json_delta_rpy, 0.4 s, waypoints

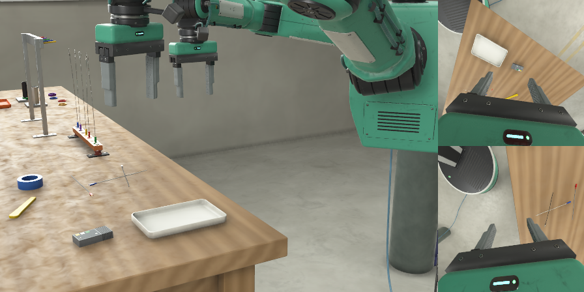R 540 52 211, -3 3 -100, 65 76 0, 70. L 473 473 279, 4 -2 -100, 36 93 0, 80. Camera -6 1290 450, 35 -90 -27, -93 -36 -1

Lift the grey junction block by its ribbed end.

{"right": {"position": {"x": 51.1, "y": 12.8, "z": -17.9}, "rotation": {"roll": 1.9, "pitch": 2.0, "yaw": -41.9}, "grip": 0.49}, "left": {"position": {"x": 28.0, "y": 1.3, "z": -40.7}, "rotation": {"roll": -0.7, "pitch": -3.1, "yaw": -21.5}, "grip": 0.62}}
